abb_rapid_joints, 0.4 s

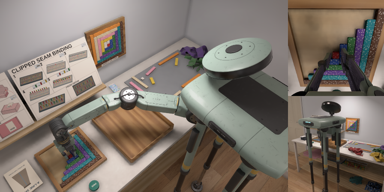R joints -43 100 -102 46 -75 88 82, 512 625 45, 0 0 -100, 9 -100 0, 29. Torso joints 603. Base. Camera -213 710 1203, 52 -42 -74, -61 -79 2
MoveAbsJ [-42.6,99.5,-101.9,46.5,-74.8,88.1,82.5], vmax, fine, tool0;
g_MoveTo 28.7;
Set_torso [602.5];
Set_base [0.0,0.0,0.0];

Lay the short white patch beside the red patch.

MoveAbsJ [-41.6,101.3,-101.1,47.7,-74.1,89.6,81.7], vmax, fine, tool0;
Set_base [-0.2,0.0,0.0];
